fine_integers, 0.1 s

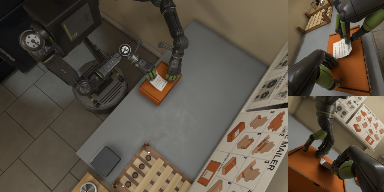R 494 129 926, 53 4 -85, 84 10 53, 0, tips 15 39 125, 21 50 126, 4 51 126, -12 47 122, -28 49 109. L 542 218 892, -10 8 -99, -52 85 13, 41, tips 15 -19 125, 21 -75 126, 4 -74 125, -12 -75 122, -27 -78 109. Base. Camera 744 -291 1982, -19 26 -95, 75 66 3
49356,12856,92645,17919,20129,5599,0,1475,3931,12452,2119,4985,12551,399,5095,12569,-1218,4651,12156,-2774,4934,10915,54151,21768,89229,8309,-29446,-1676,4120,1513,-1870,12451,2098,-7549,12567,439,-7431,12501,-1211,-7548,12180,-2722,-7822,10949,0,0,0

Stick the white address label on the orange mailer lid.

49555,12936,93391,17931,20136,5597,17,1592,5120,12005,2037,4301,12317,423,4773,12408,-1196,4591,12091,-2780,4948,10917,53968,22056,88043,8298,-29252,-2033,4845,1440,-1831,12448,2095,-7902,12628,239,-8580,12802,-1206,-7542,12183,-2727,-7809,10950,-4,1,2
